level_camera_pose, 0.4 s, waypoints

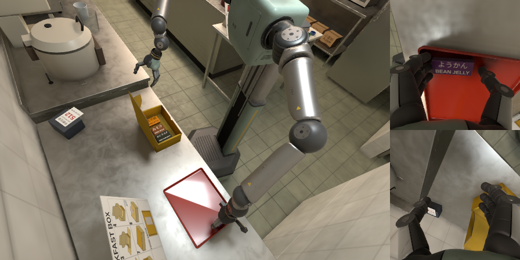R -180 792 900, -40 91 -14, 89 34 -30, 100, tips 0 -59 145, 23 58 147, 0 58 147, -23 58 147. L 269 956 183, 0 100 1, -79 1 -62, 93, tips 0 57 145, 23 -55 147, 0 -54 147, -23 -54 147. Base. Camera 1780, 12 81 57, 99 -15 0
R455698475460591486589534470100t500500500i500500500m500500500r500500500 L567739296500600501421501438093t500500500i500500500m500500500r500500500 B500500500

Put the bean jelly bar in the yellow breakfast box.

Rr500501500 L567739296501600501421501438072t500487500i500512500m500511500r500512500
